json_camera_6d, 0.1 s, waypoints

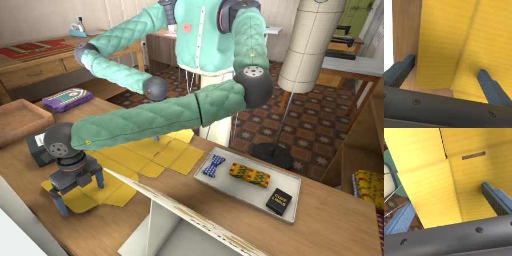R -119 6 870, 7 73 68, -51 61 -61, 110. L -327 208 595, -6 86 50, 51 -41 76, 108. Base. Camera 1390, 0 -81 -59
{"right": {"position": [-0.119, 0.006, 0.870], "rotation": [0.858, 0.303, -0.416, -0.510, 0.607, -0.610], "gripper": 0.110}, "left": {"position": [-0.327, 0.208, 0.595], "rotation": [-0.857, -0.304, 0.415, 0.511, -0.408, 0.757], "gripper": 0.108}, "base": [0.000, 0.000, 0.000]}

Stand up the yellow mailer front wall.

{"right": {"position": [-0.128, 0.002, 0.850], "rotation": [0.858, 0.302, -0.416, -0.510, 0.608, -0.609], "gripper": 0.110}, "left": {"position": [-0.325, 0.213, 0.601], "rotation": [-0.851, -0.310, 0.424, 0.522, -0.403, 0.752], "gripper": 0.110}, "base": [0.000, 0.000, 0.000]}
